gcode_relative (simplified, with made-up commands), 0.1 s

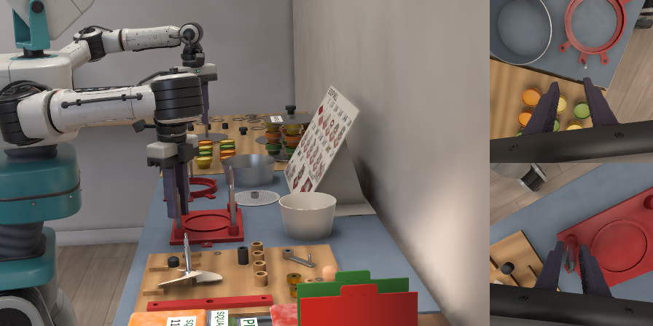R 346 -95 76, 0 0 -100, 74 68 0, 26. L 491 409 178, 0 0 -100, -98 -21 0, 40. Base. Camera 150 -1562 571, 23 94 -26, 97 -25 -4

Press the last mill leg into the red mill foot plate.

G4 P0
